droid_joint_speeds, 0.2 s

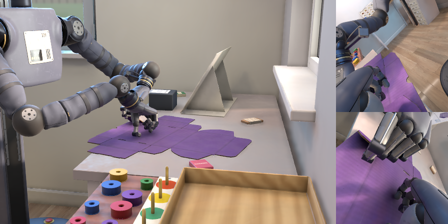R joints 42 8 -58 92 43 -68 -21, 487 109 0, 18 -2 -98, 18 98 1, 31, tips 16 15 107, 16 79 108, 6 43 74, -10 40 66, -21 39 60. L joints 14 52 -23 116 93 -74 -57, 382 178 32, 0 -18 -98, 1 98 -18, 33, tips 16 -14 108, 16 -79 108, 6 -43 74, -10 -40 66, -22 -39 60. Torso joints 634. Base. Camera 1200 -1144 436, -43 87 -24, 89 45 0

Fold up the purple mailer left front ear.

[0.00, 0.00, 0.00, -0.01, 0.00, 0.00, 0.00, 0.64, 0.000, 0.000, 0.000, 0.000, 0.000, 0.000, 0.000, 0.000, 0.000, 0.000, 0.000, 0.000, 0.000, 0.000, 0.000, 0.14, 0.22, 0.05, 0.08, 0.00, -0.21, 0.14, 0.67, -0.006, 0.000, -0.001, 0.000, 0.000, 0.000, 0.000, 0.000, 0.000, 0.000, 0.000, 0.000, 0.000, 0.000, 0.000, 0.000, 0.000, 0.000, 0.00]
